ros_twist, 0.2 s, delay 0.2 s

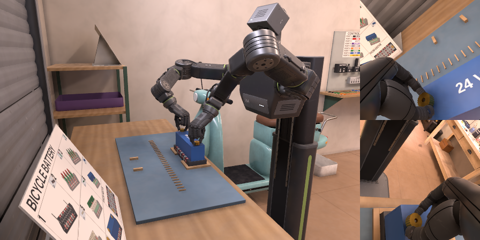R 438 -89 116, 0 0 -100, -77 64 0, 9, tips 13 24 105, 13 55 105, 5 37 62, -8 34 56, -18 33 50. L 437 91 115, 0 0 -100, -98 -21 0, 8, tips 13 -25 104, 13 -54 105, 6 -37 61, -8 -34 53, -18 -33 49. Base. Camera 791 997 461, -29 -92 -26, -95 30 -1

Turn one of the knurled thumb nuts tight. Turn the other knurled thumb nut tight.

right_twist: {linear: {x: -0.003, y: 0.004, z: 0.001}, angular: {x: -0.01, y: -0.03, z: -2.09}}
right_gripper: {position: 0.000}
right_thumb: {thumb_x: 0.004, thumb_y: 0.023, thumb_z: -0.005}
right_index: {index_x: 0.005, index_y: -0.025, index_z: -0.006}
right_middle: {middle_x: 0.000, middle_y: 0.000, middle_z: -0.005}
right_ring: {ring_x: 0.000, ring_y: 0.000, ring_z: -0.007}
right_little: {little_x: -0.001, little_y: 0.000, little_z: -0.008}
left_twist: {linear: {x: -0.006, y: 0.005, z: -0.005}, angular: {x: -0.01, y: 0.01, z: -2.08}}
left_gripper: {position: 0.000}
left_thumb: {thumb_x: 0.000, thumb_y: 0.000, thumb_z: 0.000}
left_index: {index_x: 0.000, index_y: 0.000, index_z: 0.000}
left_middle: {middle_x: 0.000, middle_y: 0.000, middle_z: -0.008}
left_ring: {ring_x: 0.000, ring_y: -0.001, ring_z: -0.007}
left_little: {little_x: -0.004, little_y: 0.000, little_z: -0.005}
cmd_vel: {linear: {x: 0.000, y: 0.000}, angular: {z: 0.00}}
